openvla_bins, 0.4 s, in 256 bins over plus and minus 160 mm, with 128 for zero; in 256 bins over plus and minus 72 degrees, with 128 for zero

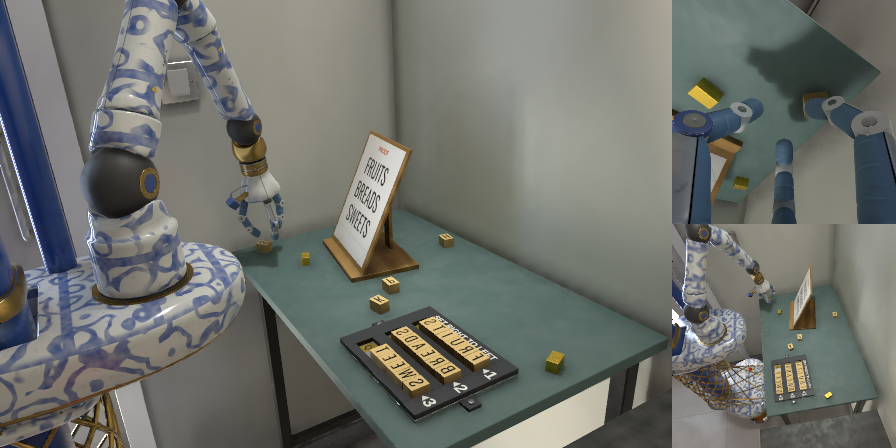R -156 13 1241, 15 86 48, -48 -36 80, 44, tips 0 -30 147, 26 15 147, -26 15 147. Base. Camera 523, -8 -93 -36

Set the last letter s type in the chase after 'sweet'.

114 126 159 128 121 123 78 128 128 128 128 128 128 128 128 128 128 128 128
